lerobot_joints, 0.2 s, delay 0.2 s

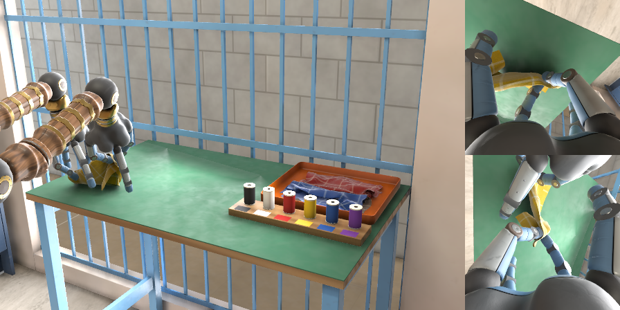R joints -50 12 41 98 10 -77 38, 712 1 94, 45 36 -82, 82 -54 21, 0, tips 0 -11 175, 116 0 177, 0 8 173, -116 0 177. L joints -45 25 54 84 -12 -94 -35, 696 138 25, 10 -12 -99, -89 43 -14, 0, tips 0 12 178, 116 0 177, 0 -6 174, -116 0 176. Torso joints 516. Base. Camera -390 -1065 618, 81 48 -33, 51 -86 -2
{"right_j1.pos": -50.2, "right_j2.pos": 12.1, "right_j3.pos": 40.6, "right_j4.pos": 98.4, "right_j5.pos": 9.8, "right_j6.pos": -76.8, "right_j7.pos": 38.1, "right_grip.pos": 0, "right_thumb_x.pos": 0.0, "right_thumb_y.pos": -11.3, "right_thumb_z.pos": 174.6, "right_index_x.pos": 115.7, "right_index_y.pos": 0.0, "right_index_z.pos": 176.7, "right_middle_x.pos": 0.2, "right_middle_y.pos": 7.5, "right_middle_z.pos": 173.1, "right_ring_x.pos": -115.5, "right_ring_y.pos": 0.0, "right_ring_z.pos": 176.9, "left_j1.pos": -44.7, "left_j2.pos": 24.9, "left_j3.pos": 53.6, "left_j4.pos": 84.4, "left_j5.pos": -12.3, "left_j6.pos": -94.3, "left_j7.pos": -34.6, "left_grip.pos": 0, "left_thumb_x.pos": 0.0, "left_thumb_y.pos": 12.1, "left_thumb_z.pos": 177.5, "left_index_x.pos": 115.5, "left_index_y.pos": -0.1, "left_index_z.pos": 176.9, "left_middle_x.pos": -0.2, "left_middle_y.pos": -6.0, "left_middle_z.pos": 174.1, "left_ring_x.pos": -116.2, "left_ring_y.pos": -0.3, "left_ring_z.pos": 176.5, "t1.pos": 516.3, "forward.pos": 0.0, "left.pos": 0.0, "turn_left.pos": 0.0}

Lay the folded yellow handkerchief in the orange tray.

{"right_j1.pos": -49.7, "right_j2.pos": 13.8, "right_j3.pos": 39.6, "right_j4.pos": 98.1, "right_j5.pos": 6.4, "right_j6.pos": -79.6, "right_j7.pos": 36.5, "right_grip.pos": 0, "right_thumb_x.pos": 0.0, "right_thumb_y.pos": 4.3, "right_thumb_z.pos": 163.6, "right_index_x.pos": 115.7, "right_index_y.pos": 0.0, "right_index_z.pos": 176.6, "right_middle_x.pos": 0.2, "right_middle_y.pos": -14.9, "right_middle_z.pos": 156.1, "right_ring_x.pos": -115.3, "right_ring_y.pos": 0.0, "right_ring_z.pos": 177.0, "left_j1.pos": -43.4, "left_j2.pos": 25.5, "left_j3.pos": 53.9, "left_j4.pos": 86.8, "left_j5.pos": -10.9, "left_j6.pos": -96.6, "left_j7.pos": -35.8, "left_grip.pos": 0, "left_thumb_x.pos": 0.0, "left_thumb_y.pos": -9.6, "left_thumb_z.pos": 162.4, "left_index_x.pos": 116.5, "left_index_y.pos": -0.1, "left_index_z.pos": 176.8, "left_middle_x.pos": -0.2, "left_middle_y.pos": 19.4, "left_middle_z.pos": 155.1, "left_ring_x.pos": -115.8, "left_ring_y.pos": -0.3, "left_ring_z.pos": 176.7, "t1.pos": 516.3, "forward.pos": 0.0, "left.pos": 0.0, "turn_left.pos": 0.0}
